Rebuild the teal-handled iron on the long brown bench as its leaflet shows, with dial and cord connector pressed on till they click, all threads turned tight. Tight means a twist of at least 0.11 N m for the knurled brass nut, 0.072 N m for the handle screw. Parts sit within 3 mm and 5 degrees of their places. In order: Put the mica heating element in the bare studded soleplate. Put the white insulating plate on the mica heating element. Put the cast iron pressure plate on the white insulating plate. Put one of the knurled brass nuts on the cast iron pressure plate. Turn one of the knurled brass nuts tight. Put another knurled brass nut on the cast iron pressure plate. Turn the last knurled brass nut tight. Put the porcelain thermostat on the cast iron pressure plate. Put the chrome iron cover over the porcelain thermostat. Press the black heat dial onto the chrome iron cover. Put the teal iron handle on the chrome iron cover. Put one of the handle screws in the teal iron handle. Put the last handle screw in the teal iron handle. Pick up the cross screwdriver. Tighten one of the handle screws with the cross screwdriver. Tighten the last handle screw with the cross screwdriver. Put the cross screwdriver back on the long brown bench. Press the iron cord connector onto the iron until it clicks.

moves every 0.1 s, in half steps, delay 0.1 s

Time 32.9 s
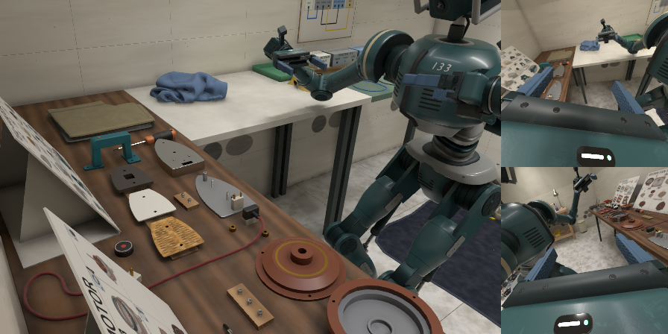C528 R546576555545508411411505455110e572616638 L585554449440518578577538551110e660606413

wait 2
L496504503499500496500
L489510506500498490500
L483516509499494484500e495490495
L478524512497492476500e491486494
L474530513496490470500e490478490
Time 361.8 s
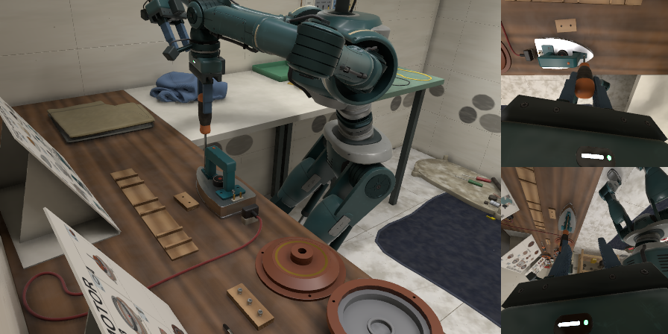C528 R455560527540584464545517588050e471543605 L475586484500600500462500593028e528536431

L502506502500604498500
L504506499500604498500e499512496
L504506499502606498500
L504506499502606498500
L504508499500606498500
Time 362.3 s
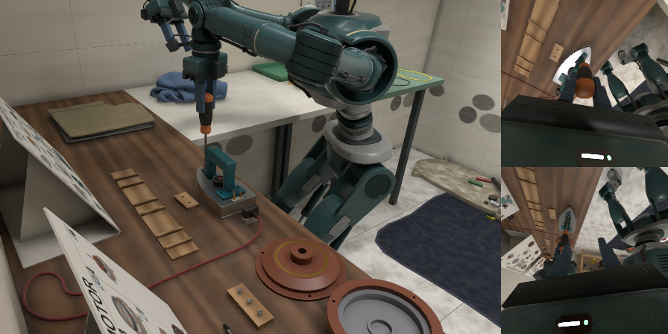C528 R455560527540584464545517588050e471543605 L475586484499600500562501578028e528539431

L504508499500606498500e500508498
L502508498499604496500
L502508498499604496500
L502508498499606496500
L504508497499606496500
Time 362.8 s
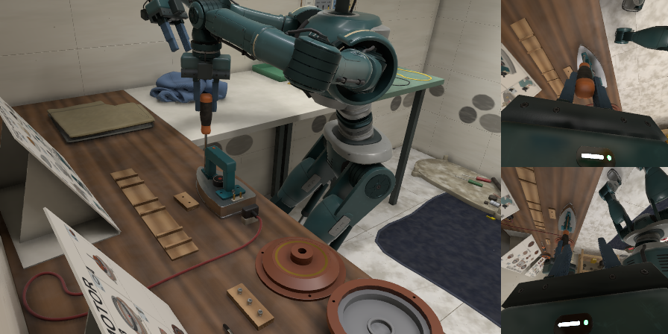C528 R455560527540584464545517588050e471543605 L475586484499600500600501503028e527541430

L504508497499606496500e500508498
L504508497499606496500e500506498
L501508496499604496500e498510498
L501508496499606496500e498512498
L502506498499598496500
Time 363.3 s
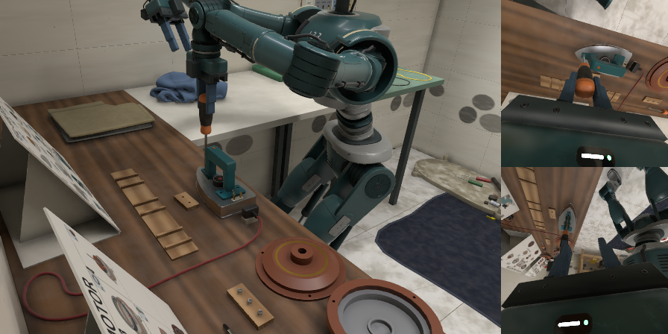C528 R455560527540584464545517588050e471543605 L475586484499600500551501414028e527544430

L502498498499562496500
L502490498499516496500
L502488500500462498500
L502494502500418498500
L502498502500400500500e502488502
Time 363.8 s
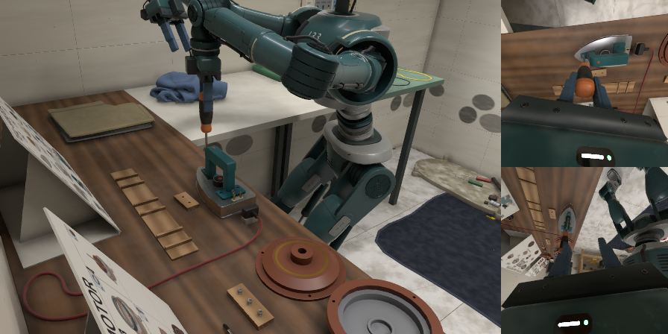C528 R455560527540584464545517588050e471543605 L476584483500600500537500407028e527544430

L500500502500396500500
L500500502500394500500
L498500502500394500500e504486501
L498498502500396500500
L500498502500396500500
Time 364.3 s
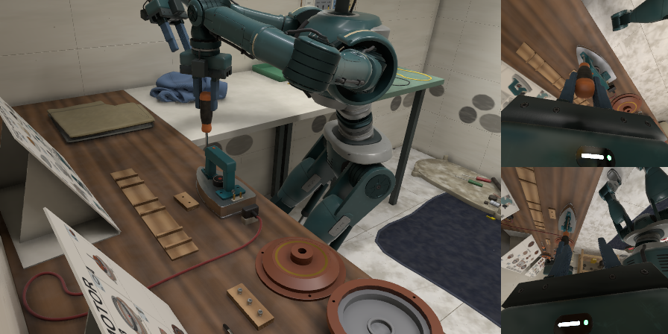C528 R455560527540584464545517588050e471543605 L476584484500600500598500479028e527541430

L500500502500396502500
L498500500500396502500
L498500500500394500500e503484504
L498500500500396500500
L498498500500396500500
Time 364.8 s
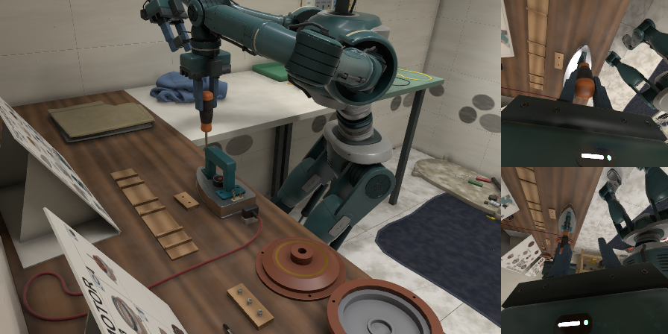C528 R455560527540584464545517588050e471543605 L475584484500600500572500570028e528539431

L498498500500396500500
L498500500500396500500e503484504
L498500500500396500500
L498500500500396500500
L500500498500394500500
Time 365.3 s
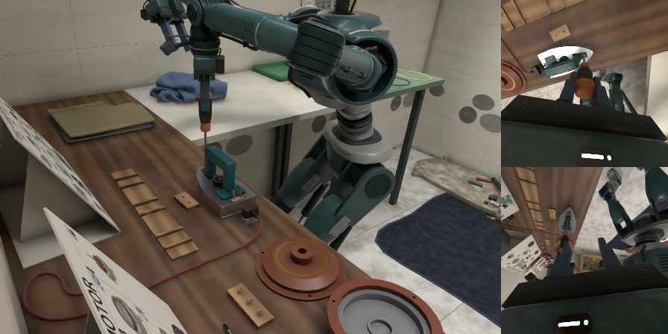C528 R455560527540584464545517588050e471543605 L475584484500600500492500600028e528535431

L500498498500394500500e505486503
L500498498500396500500
L500498498500396500500
L500500498500396500500e505484503
L500500498500394500500
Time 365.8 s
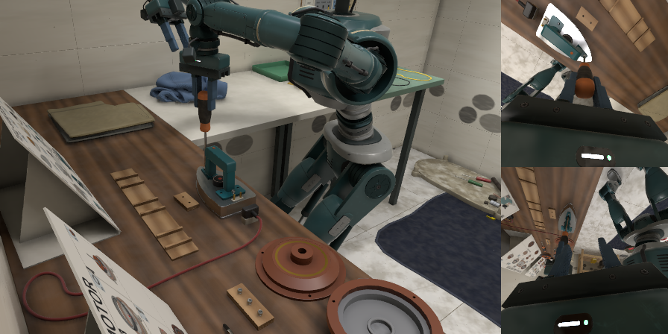C528 R455560527540584464545517588050e471543605 L475584484500600500408500540028e529532432

L500502500500404500500
L500510500500440500500
L500516500500484500500
L500512500500540500500
L500506500500586500500
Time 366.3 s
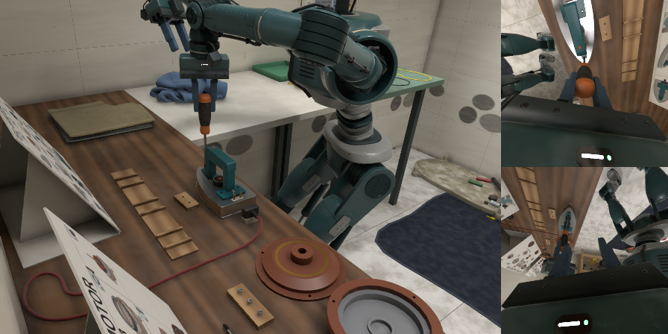C528 R455560527540584464545517588050e471543605 L475586484500600500400500490028e530530432

L500506500500606500500e496512499
L500506500500610500500
L500506502500612500500
L500506502500604500500
L500506500500564500500
